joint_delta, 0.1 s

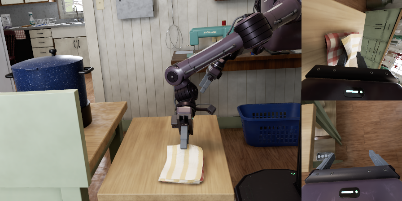R joints 0 44 -45 131 -3 -77 62, 403 -122 794, 56 0 -83, 0 -100 0, 110. L joints 75 52 -105 75 -84 -48 120, 484 535 777, 5 77 -64, 4 64 77, 30. Torso joints 674. Camera 449 1464 1224, 13 -95 -29, -99 -11 -8

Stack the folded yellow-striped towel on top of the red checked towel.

R499499502500499500499500 L542476428510500539541500
